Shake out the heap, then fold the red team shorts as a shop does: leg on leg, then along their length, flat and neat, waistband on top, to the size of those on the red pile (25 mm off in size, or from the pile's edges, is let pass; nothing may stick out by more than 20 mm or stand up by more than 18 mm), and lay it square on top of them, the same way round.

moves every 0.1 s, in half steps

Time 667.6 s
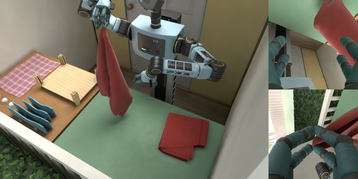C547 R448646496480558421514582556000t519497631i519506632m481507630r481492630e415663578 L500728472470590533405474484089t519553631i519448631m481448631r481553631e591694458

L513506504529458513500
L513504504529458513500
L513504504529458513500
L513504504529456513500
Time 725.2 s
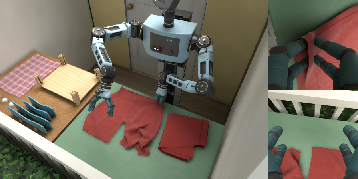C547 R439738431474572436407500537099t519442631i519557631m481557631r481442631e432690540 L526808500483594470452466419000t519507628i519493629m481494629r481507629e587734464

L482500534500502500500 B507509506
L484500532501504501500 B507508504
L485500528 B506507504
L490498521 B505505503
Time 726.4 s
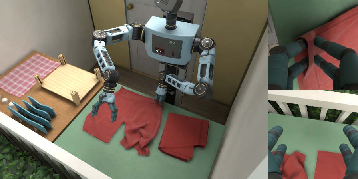C547 R444738424476572435406500535099t519442631i519557631m481557631r481442631e435690533 L526808501482594471452466419000t519507628i519493629m481494629r481507629e584737462

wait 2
R501504501 L501498501
R501512501e503514497 Le501506496
R501522501e503526497 Le500514494
R503532503e501538499 L501498501e500522492
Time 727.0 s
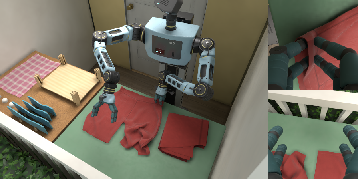C547 R444741424476572435406500535099t519442631i519557631m481557631r481442631e435692533 L526808501482594471452466419000t519507628i519493629m481494629r481507629e584738462

R501540501e501546499 Le500526492
R503546503e501550499 Le500530492
R501550501e501552499 Le500532492
R503550503e501552499 Le499532490
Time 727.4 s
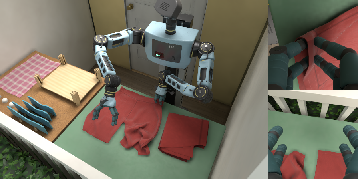C547 R444748424476572435406500535099t519442631i519557631m481557631r481442631e435699533 L526808501482594471452466419000t519507628i519493629m481494629r481507629e584742460

R501546501e503550497 L501500501e500530492
R503540503e501546499 Le499526493
R501532501e500538497 Le499522496
R501524501e501526499 L501502501
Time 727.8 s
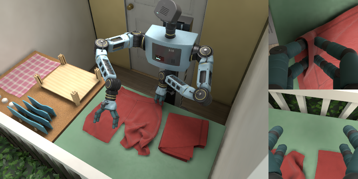C547 R444754424476572435406500535099t519442631i519557631m481557631r481442631e435706533 L526808501482594471452466419000t519507628i519493629m481494629r481507629e584747459

Re501516499
L501500501
hold
R503500503
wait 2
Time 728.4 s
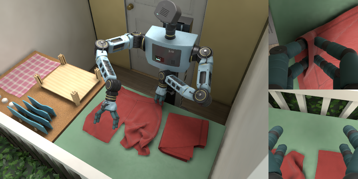C547 R444756424476572435406500535099t519442631i519557631m481557631r481442631e435708533 L526808501482594471452466419000t519507628i519493629m481494629r481507629e584748459

R504500501m500499500r500501500
R517506497t500511500i500489500m500489500r500512500
R537516492
R562530484500498500500t500511500i500489500m500489500r500511500
R587542477501498499500t500511500i500489500m500489500r500511500
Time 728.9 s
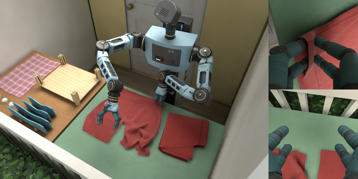C547 R448758423476572435406500535078t519453631i519548631m481547631r481453631e437708531 L525808501482594471452466419000t519507628i519493629m481494629r481507629e584748459

R602550473t500501500i500498500m500497500r500503500
R608554471503498500500t500510499i500484499m500484499r500516499
R609554472t500504500i500496500m500496500r500504500
R609556472501496499500t500500499i500500499m500499500r500501500
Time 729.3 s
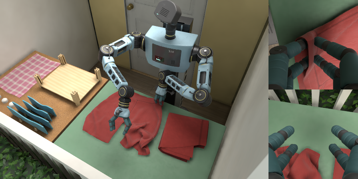C547 R464766419476573436406500534058t519462631i519536631m481536631r481464631e444712522 L526808501482594471452466419000t519507628i519493629m481494629r481507629e584748459

R609554472t500499500i500502500m500502500r500498500
R611554474501496499500
R611554474t500502500i500499500
R608552474t500501500
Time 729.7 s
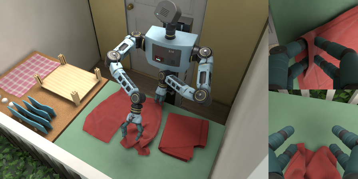C547 R481775414478574436406500533061t519461631i519539631m481538631r481462631e455716514 L526808501482594471452466419000t519507628i519493629m481494629r481507629e584748459

R594546476501498499500
R574536481
R547522491
hold
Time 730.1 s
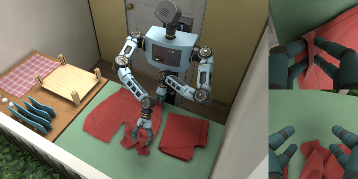C547 R494781410479575437405500532060t519462631i519538631m481538631r481462631e466721508 L526808501482594471452466419000t519507628i519493629m481494629r481507629e584748459

hold
R503500503
hold
hold
R500510508499504499500t500512500i500488500m500488500r500512500
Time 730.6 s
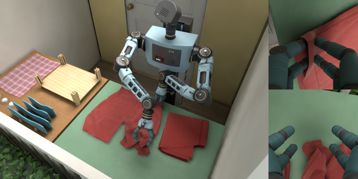C547 R495782410479574437405500532060t519462631i519538631m481538631r481462631e466722508 L526808501482594471452466419000t519507628i519493629m481494629r481507629e584748459

R498524516497508497500
R494546525497516494500t500503499i500496499m500496499r500504499e497512500
R492562530496522490500t500510498i500483496m500483496r500517496e499522501
R494574531496526490500t500504500i500494499m500493499r500507499e504532501
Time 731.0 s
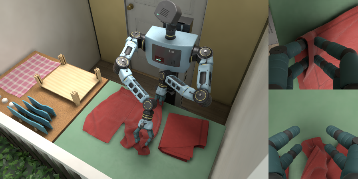C547 R494787413476574437408503538039t519472630i519527630m481526630r481473630e466723508 L526808501482594471452466419000t519507628i519493629m481494629r481507629e584748459

R495580527495526489500t500511498i500485496m500484496r500516496
R498586518497522491500t500498501i500505502m500505502r500495502
R498586510497514494500i500506502m500507502r500493502
R500574506
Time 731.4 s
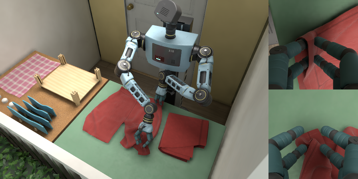C547 R493801416473574439413508549030t519476631i519522630m481522630r481478630e468730508 L526808501482594471452466419000t519507628i519493629m481494629r481507629e584747459

R501558504499504499500
R500534503
hold
hold
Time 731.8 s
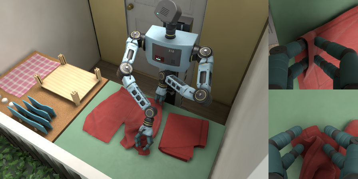C547 R493808416472574439414509551035t519474631i519526631m481525631r481474631e471735508 L526808501482594471452466419000t519507628i519493629m481494629r481507629e584747459

hold
R500500503
hold
Ri500499500m500499500r500501500
Rt500504499i500494499m500494499r500506499
R501498504t500505500i500495500m500495500r500505500
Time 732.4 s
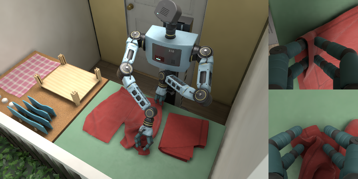C547 R493808416472574439414509551033t519475631i519524631m481524631r481476631e471735508 L526808501482594471452466419000t519507628i519493629m481494629r481507629e584747459

Ri500496500r500504500
Rt500503500i500494499m500494499r500506499
Rt500509497i500485495m500484495r500515495
Rt500503499i500497499m500496499r500504499
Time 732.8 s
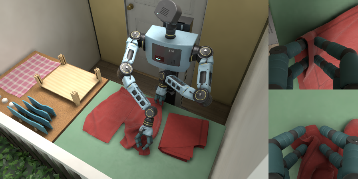C547 R493808416472574439414509551018t519482630i519516630m481516630r481484630e470735508 L526808501482594471452466419000t519507628i519493629m481494629r481507629e584747459

Rt500507498i500491497m500491497r500509497
Rt500498501i500502501m500501501r500498501
Rt500506499i500491497m500490497r500509497
Rt500498502i500503502m500502502r500498502
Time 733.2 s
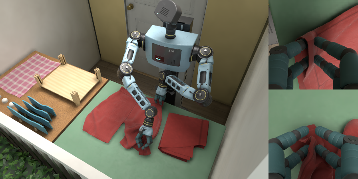C547 R493808416472574439414509551006t519487629i519509628m481509628r481491628e470735508 L526808501482594471452466419000t519507628i519493629m481494629r481507629e584747459

Rt500507498i500491497m500490497r500510497
Rt500499502i500505504m500505503r500495503
Rt500503499i500497500m500496499r500504499
Rt500500502i500504503m500503502r500498502
Rt500502499i500497499m500496499r500503499
Rt500500502i500502502m500502502r500498502
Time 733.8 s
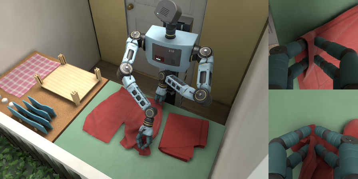C547 R493808416472574439414509551003t519490630i519509630m481508630r481491630e470735508 L526808501482594471452466419000t519507628i519493629m481494629r481507629e584747459

Rt500502499i500496499m500495499r500504499
Rt500502501i500499501m500498501r500502501
Rt500504501i500497501m500497501r500503501
Rt500503501i500498501m500496501r500503501
Rt500505500i500496501m500495500r500505500
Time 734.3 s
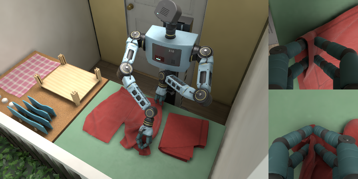C547 R493808416472574439414509551000t519492632i519507631m481508632r481491632e470735508 L526808501482594471452466419000t519507628i519493629m481494629r481507629e584747459

Rt500506499i500495500m500493499r500507499
Rt500506500i500494500m500493499r500508499
Rt500505497i500492496m500490496r500509496
Rt500514492i500478488m500477487r500523488
Rt500523486i500467478m500465477r500534478
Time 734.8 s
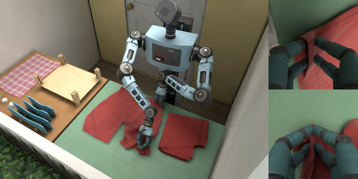C547 R493808416472574439414509551000t519496631i519505632m481506633r481492633e470735508 L526808501482594471452466419000t519507628i519493629m481494629r481507629e584747459

Rt500526484i500463473m500461471r500539472
hold
hold
Ri500463472
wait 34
R503494500 L500498503500502500500
R506488497500498500500 L500496503499504499500
R510482493 L500494503499508499500
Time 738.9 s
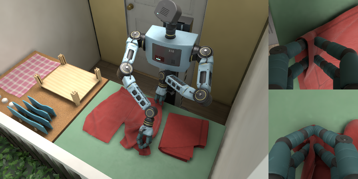C547 R494807416472574439414509550000t519496631i519506632m481506633r481492633e471735508 L526808501482594471451466420000t519507628i519493629m481494629r481507629e584747459

R511476492 L501492504499510496500
R513468490499496501500 L500490506497512494500
R514462492 L498486507497514494500
R514454492497496503500 L496484507497518494500
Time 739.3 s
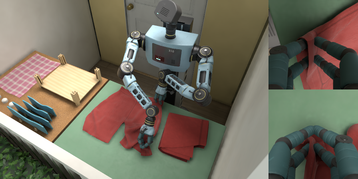C547 R496803414473574438413509549000t519496631i519506632m481506633r481492633e472733507 L526806501482594471445466424000t519507628i519493629m481494629r481507629e583746459

R511450492497496503500 L494480508496520493500
R510444493497494503500 L493478510496522493500
R506440494 L491474511496522493500
R503436500499494504500 L491472511496524493500
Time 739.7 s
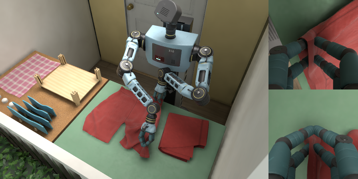C547 R497794413474573437412508546000t519496631i519506632m481506633r481492633e471729507 L524803502483594471436467431000t519507628i519493629m481494629r481507629e580744459

R499434501 L490470513494526491500
R493430507499498504500 L486468514496530490500
R486428511499498504500 L483464514496532490500
R476424515499500504500 L479462515497534489500
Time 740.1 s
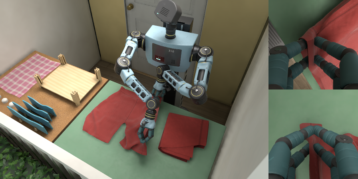C547 R496784413473572436411506545000t519496631i519506632m481506633r481493633e468723508 L522798504483594472424469443000t519507628i519493629m481494629r481507629e576740459

R471424519499500504500 L476458518496536487500
R464422523499500504500 L473458518496536487500
R460424528499500504500 L471458519496536487500
R456430529499500504500 L470460521497536489500
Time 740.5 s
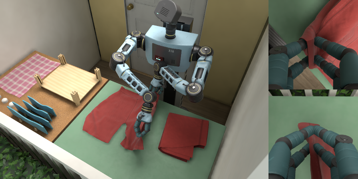C547 R491772417471570435411505545000t519496631i519506632m481506633r481493633e461716510 L518791507484595473413474459000t519507628i519493629m481494629r481507629e571736459

R454434530499502504500 L470464521497538489500
R449440533499502504500 L467466521497538489500
R444442537499502504500 L466470522496540487500
R437446541499502504500 L463472522496540487500
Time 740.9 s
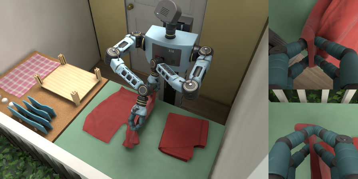C547 R483763422469569434411503545000t519496631i519506632m481506633r481492633e453710515 L513786510485596474405479478000t519507628i519493629m481494629r481507629e565732461

R433450546499504504500e448464550 L461474523497540489500
R433454546e451470550 L461476523496538490500
R436462543 L466478522497534491500
R441468540500502503500 L469480519497530491500
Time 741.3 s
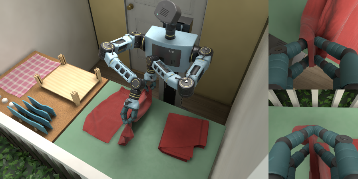C547 R472756428468568434411503546000t519496631i519506632m481506633r481492633e445705523 L507783513486596476401485498000t519507628i519493629m481494629r481507629e559729464

R447474534 L474484517499526493500
R457478530500502503500 L479488515499522496500
R467484523 L483492511499516496500
R480488517 L490494507499510499500
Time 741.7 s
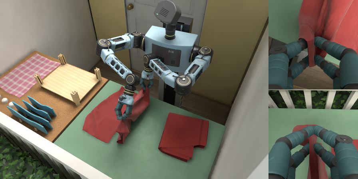C547 R465753433466567434412502547000t519496631i519506632m481506633r481492633e440704529 L503781515486596476401488510000t519507628i519493629m481494629r481507629e556728466

hold
L500498503
L501498501500502500500
hold
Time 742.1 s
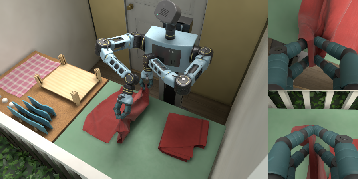C547 R464752433466568434412501547000t519496631i519506632m481506633r481492633e439703531 L502781515486596476401488511000t519507628i519493629m481494629r481507629e555727467

hold
L503500503
hold
hold
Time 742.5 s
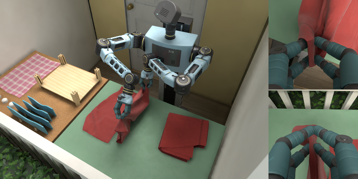C547 R464752433466568434412501547000t519496631i519506632m481506633r481492633e439703531 L502781515486596476401489511000t519507628i519493629m481494629r481507629e555727467

R503498500
L503500503
hold
hold
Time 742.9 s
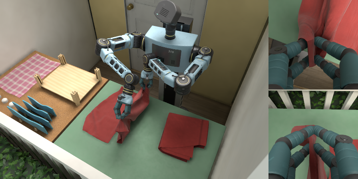C547 R464752433466568434412501547000t519496631i519506632m481506633r481492633e439703531 L502781515486596476401489511000t519507628i519493629m481494629r481507629e555727467

hold
hold
hold
hold
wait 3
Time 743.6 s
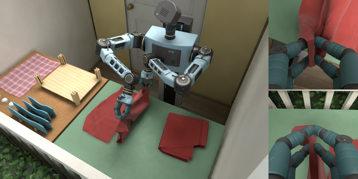C547 R464752433466568434412501547000t519496631i519506632m481506633r481492633e439703531 L502781515486596476401489511000t519507628i519493629m481494629r481507629e555727467

hold
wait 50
B500499500
B499491500
B498477500
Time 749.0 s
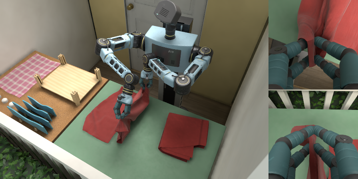C547 R463752434466568435412501547000t519496631i519506632m481506633r481492633e438703531 L501781516486596477401488511000t519507628i519493629m481494629r481507629e554727467

B497462500
B496452499
B495449499
B496453499
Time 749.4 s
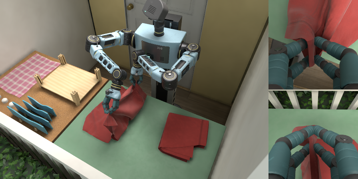C547 R444752445466568434412502547000t519496631i519506632m481506633r481492633e422703541 L483781527486596476401489512000t519507628i519493629m481494629r481507629e538727477

B497463500
B498477500
hold
hold
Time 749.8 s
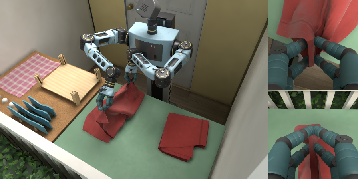C547 R438752449466568434412502547000t519496631i519506632m481506633r481492633e413703546 L476781531486596476401489512000t519507628i519493629m481494629r481507629e529727482

hold
R501498501
hold
hold
